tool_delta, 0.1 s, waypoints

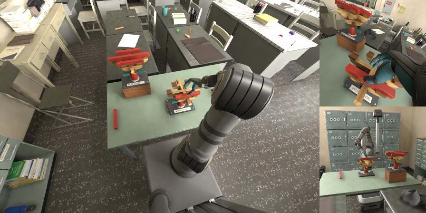R 163 524 456, -42 90 -13, -29 0 96, 35, tips 13 16 104, 18 63 105, 4 64 105. Base. Head -15 57. Camera 762, 0 84 55, 100 0 0

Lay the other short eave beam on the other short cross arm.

R583545541514490468501t500499500i500499500m500501500 B500500500 E502500
